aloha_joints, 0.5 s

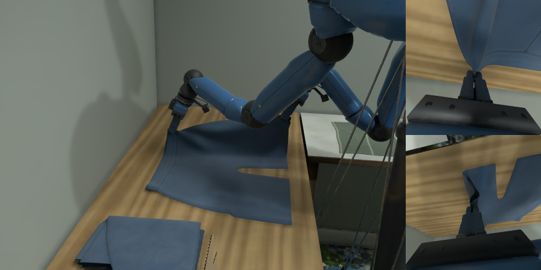R joints -34 2 135 5 -113 -8, 390 11 956, 30 30 -91, -70 71 0, 3. L joints 4 35 70 -13 -87 37, 694 315 872, 27 25 -93, -68 74 0, 8. Torso joints 647. Base. Camera -633 1175 1546, 73 -55 -40, -60 -80 1
[0.077, 0.608, 1.221, -0.234, -1.523, 0.641, 0.08, -0.585, 0.032, 2.364, 0.088, -1.965, -0.146, 0.03, 0.647, 0.000, 0.000, 0.000]

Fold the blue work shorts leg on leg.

[0.079, 0.604, 1.229, -0.232, -1.525, 0.638, 0.04, -0.591, 0.032, 2.367, 0.083, -1.966, -0.143, 0.00, 0.647, -0.033, 0.033, 0.000]
